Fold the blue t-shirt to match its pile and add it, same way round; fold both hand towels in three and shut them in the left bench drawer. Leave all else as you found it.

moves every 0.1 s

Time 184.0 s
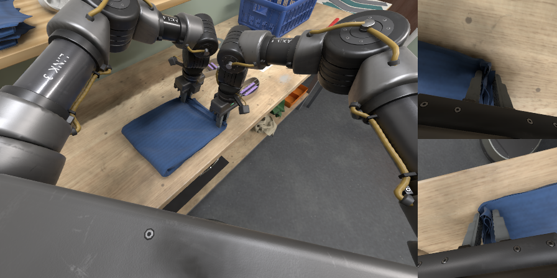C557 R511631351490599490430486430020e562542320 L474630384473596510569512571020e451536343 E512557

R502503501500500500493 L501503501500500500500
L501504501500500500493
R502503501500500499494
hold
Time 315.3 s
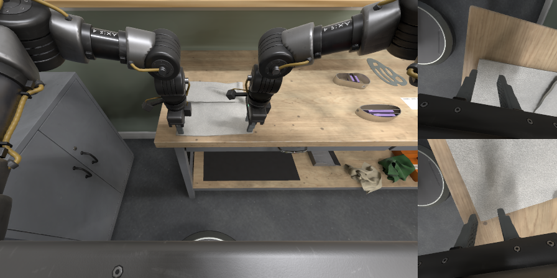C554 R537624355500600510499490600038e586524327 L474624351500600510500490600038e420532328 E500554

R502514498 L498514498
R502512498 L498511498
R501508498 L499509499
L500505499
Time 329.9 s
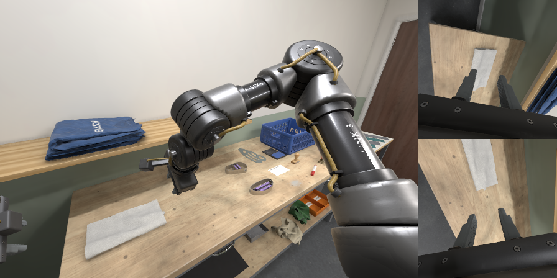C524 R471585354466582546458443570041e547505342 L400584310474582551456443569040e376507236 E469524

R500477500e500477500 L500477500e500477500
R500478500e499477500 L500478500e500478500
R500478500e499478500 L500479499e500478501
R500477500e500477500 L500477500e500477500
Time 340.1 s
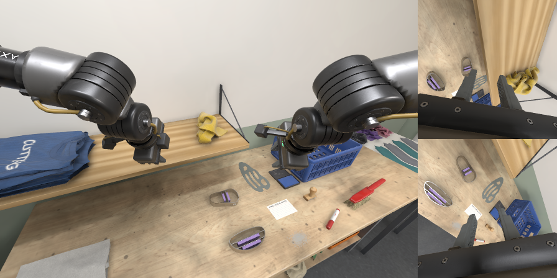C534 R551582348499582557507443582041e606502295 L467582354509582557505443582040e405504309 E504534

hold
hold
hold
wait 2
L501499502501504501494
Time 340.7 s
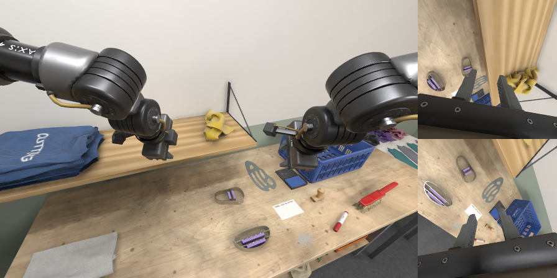C534 R554582347501582557509443582041e607502293 L470582355510582557507443582040e407503311 E506534

L503499505502508503500
L505499508503513505500
L507498510503516507500
L507498511504518507500
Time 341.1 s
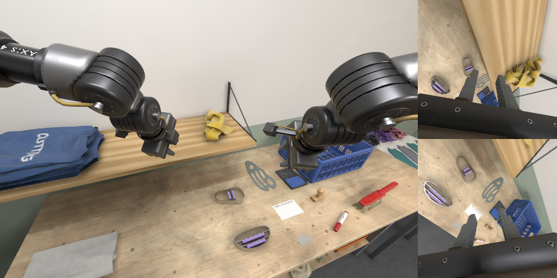C534 R554582347501582557509443582041e607502293 L472581358514581557524441577034e405505312 E506534

L508499511504518507500
L507499510504518507500
L507499510504519507500
L506499511504519507500e493506501
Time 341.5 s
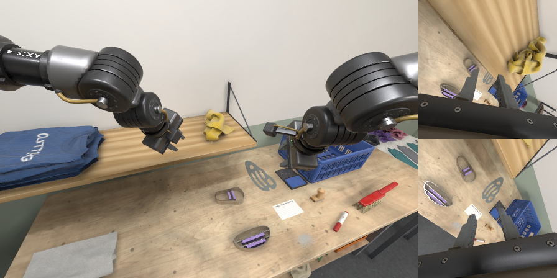C534 R554582347501582557509443582041e607502293 L475581362521579557549441564034e403509313 E506534

L506499511504519507500e494505500
L506499511504518506500
L506500511504518506500
L506499511505518507500
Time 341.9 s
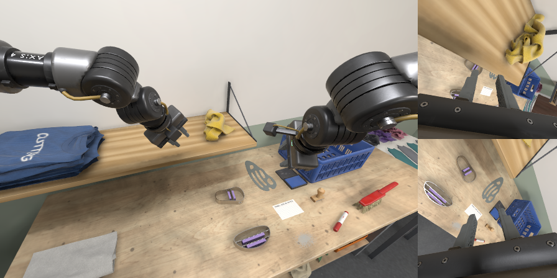C534 R554582347501582557509443582041e607502293 L477581367528579555570444545034e400511314 E506534

L505500511505519507500
L505500511506519505500
L505500511507518504500
L504501511508518504500
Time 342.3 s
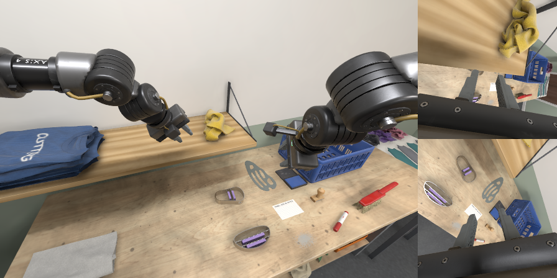C534 R554582347501582557509443582041e607502293 L479581372536577553583448520034e398515314 E506534

L504501511508518504500e492508501
L504502511508518504500e492508501
L504502511508518504500e493509501
L504503511508518504500e493510501
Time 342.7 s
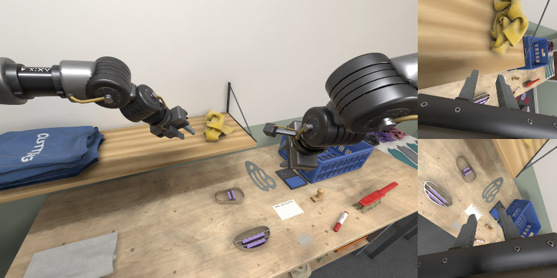C534 R554582347501582557509443582041e607502293 L481582376545574551588453492034e395519315 E506534

L503503512508518503500
L503504511508518503500
L503504512508518504500
L504505512508518504500
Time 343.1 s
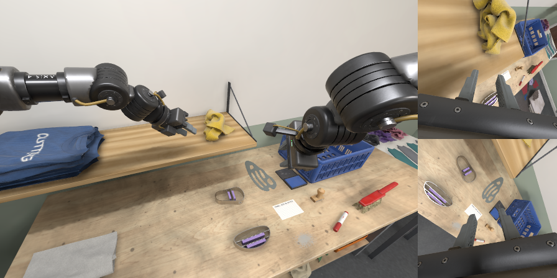C534 R554582347501582557509443582041e607502293 L482583381553571546584460464034e394523316 E506534

L505505512508518504500
L505505512508518504500
L505505512508518504500
L505506513508518502500
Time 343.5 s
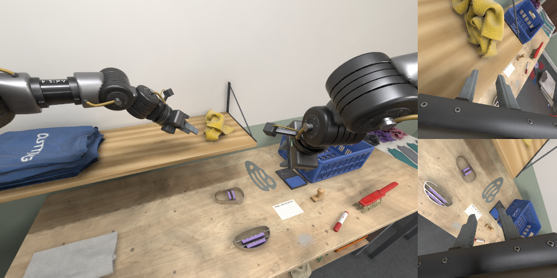C534 R554582347501582557509443582041e607502293 L484585387560570539573471439034e395526319 E506534

L506507513509517500500
L507509514509518499500
L508510515509518499500
L509511515509518499500
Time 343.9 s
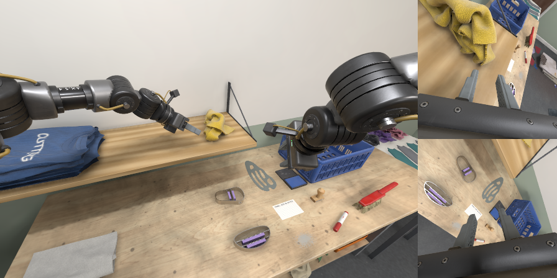C534 R554582347501582557509443582041e607502293 L487589393569565530555480419034e399532322 E506534

L510512514509517499500
L508510512507514499500
L506507509505510499500
L502503505503505500500
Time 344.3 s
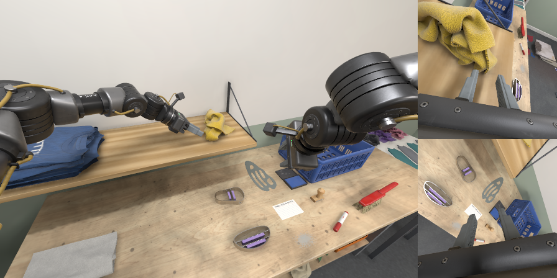C534 R554582347501582557509443582041e607502292 L490593398576562521536488408034e405537326 E506534

L500501501
hold
hold
hold
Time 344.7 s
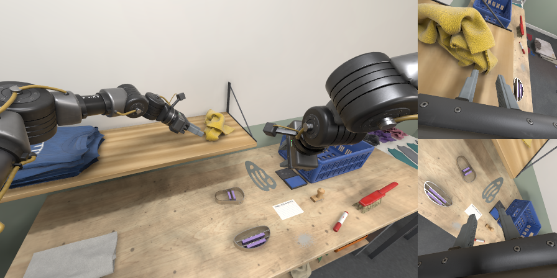C534 R554582347501582557509443582041e607502293 L490594398576562521535489407034e406538326 E506534

hold
L501500501
L501501501
hold
L500500500
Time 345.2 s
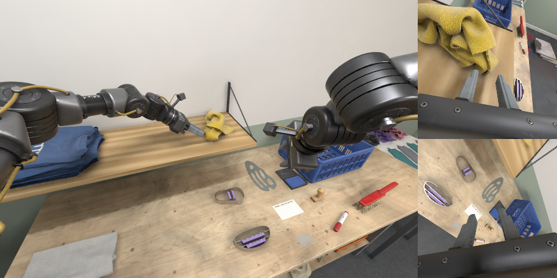C534 R554582347501582557509443582041e607502293 L491594398576562521535489407034e406538326 E506534

hold
hold
L502501498
L504501496
L506502495
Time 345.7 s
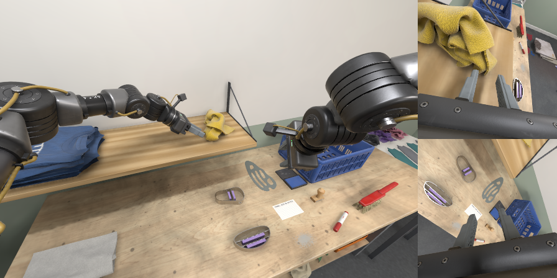C534 R554582347501582557509443582041e607502293 L492594397576562521535489407034e406538326 E506534

L506503495
L507505495
L508505497e504500501
L508505499e506500502
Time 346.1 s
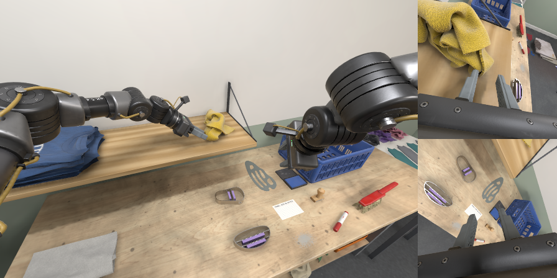C534 R554582347501582557509443582041e607502293 L495596396576562521535489407034e407538327 E506534

L508505501e506502502
L507506502e507504503
L507506502
L508506500
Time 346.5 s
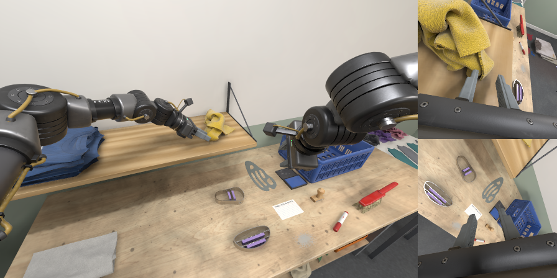C534 R554582347501582557509443582041e607502293 L498599397576562521535489407034e410539328 E506534

L508505499
L508505498
L508505498
L507504498
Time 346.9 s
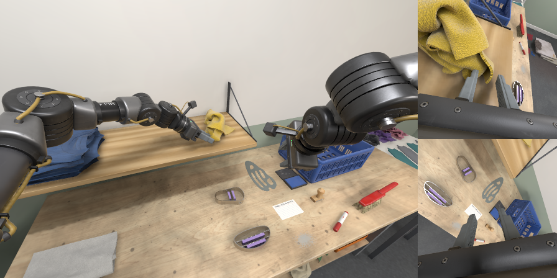C534 R554582347501582557509443582041e607502293 L501601396576562521535489407034e412541329 E506534

L505503499
hold
L501501499
hold
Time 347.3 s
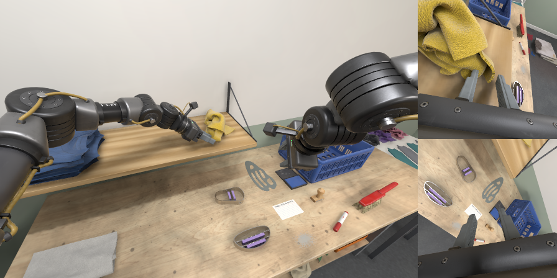C534 R554582347501582557509443582041e607502293 L502601396576562521535489407034e413541329 E506534

hold
L501500500502498500492
L501501500503496501500
L501501500505493503500
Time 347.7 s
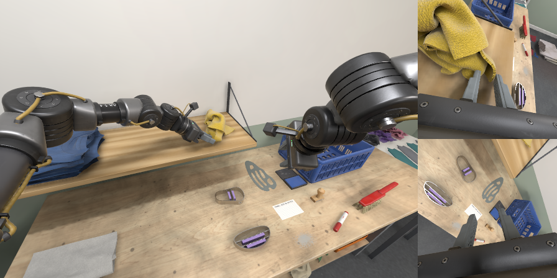C534 R554582347501582557509443582041e607502293 L502602396574562526539492408026e412541329 E506534

L502502501507491504500
L502502501508490504500
L502502500507489504500
L502502500507489504500
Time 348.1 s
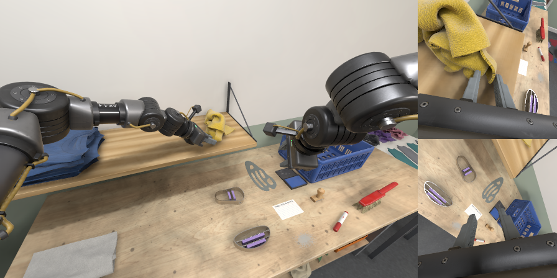C534 R554582347501582557509443582041e607502293 L503602396565562543552504415026e412538328 E506534

L502502501507490504500
L502502501507490504500
L502502500507490504500
L501502500506491503500
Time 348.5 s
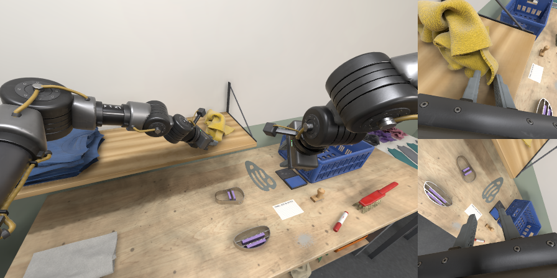C534 R554582347501582557509443582041e607502293 L504603396554561558563516424026e414537329 E506534

L501501500505493502500
hold
hold
hold
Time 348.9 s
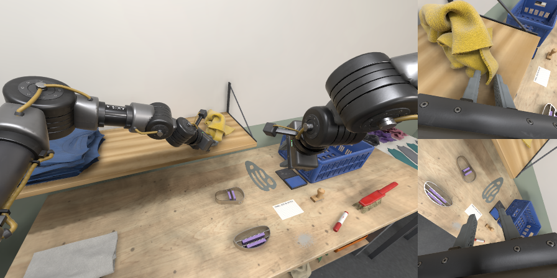C534 R554582347501582557509443582041e607502293 L504603397551559563567519428025e416536329 E506534

L501502501500500501475
hold
hold
hold
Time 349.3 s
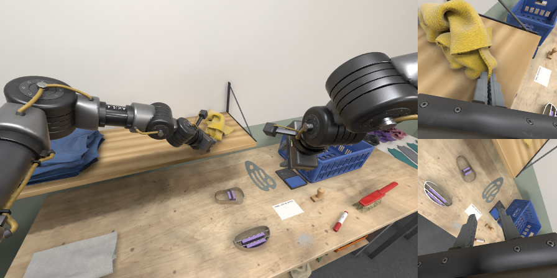C534 R554582347501582557509443582041e607502293 L504603397550559563567520428003e416536329 E506534

L500500500
hold
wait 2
L500499500
hold
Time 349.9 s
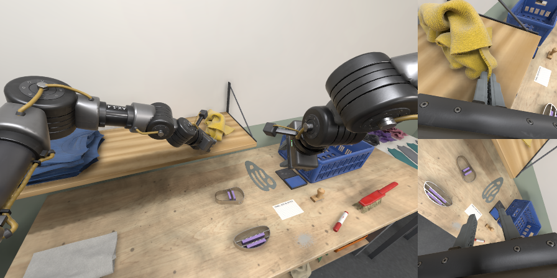C534 R554582347501582557509443582041e607502293 L504603397550559563567520428003e417536329 E506534

L500498500
hold
hold
hold
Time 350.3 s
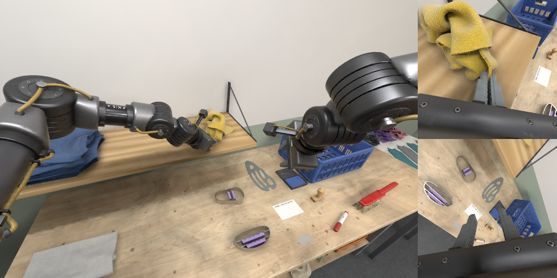C534 R554582347501582557509443582041e607502293 L504603397550559563567520428003e417536329 E506534

L499493499497498498500
L497485499493495496500
L495477497489492494500e499482495
L494472496487490493500
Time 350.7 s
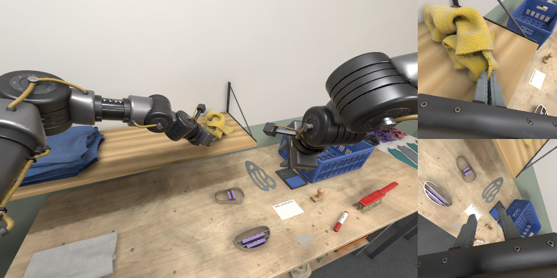C534 R554582347501582557509443582041e607502292 L503598396550562561572510431003e416532327 E506534

L494470496486489492500
L494472496486488492500
L494475496488487491500
L494476497489486491500
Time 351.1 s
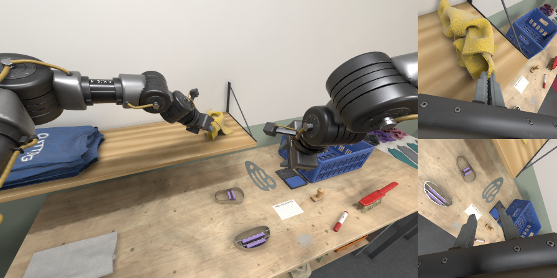C534 R554582347501582557509443582041e607502293 L500586394548567557582488445003e414525325 E506534

L494478497489486490500
L494478496490485490500
L494480495490485490500
L494480495490486491500
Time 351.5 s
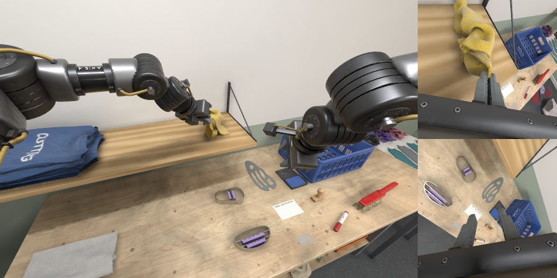C534 R554582347501582557509443582041e607502293 L498577393546569557589469466003e413521323 E506534

L494481496490486491500
L494482496490486490500e499489495
L494481495489485490500e498490495
L494481495490486490500e498491495
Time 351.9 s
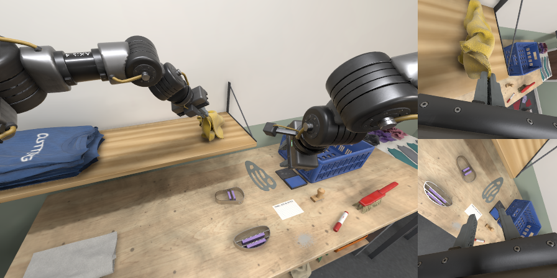C534 R554582347501582557509443582041e607502293 L495569391544570555588453490003e411518321 E506534

L494480494490485490500e498491495
L494480495490485490500
L494479494491485490500
L494479494492485490500
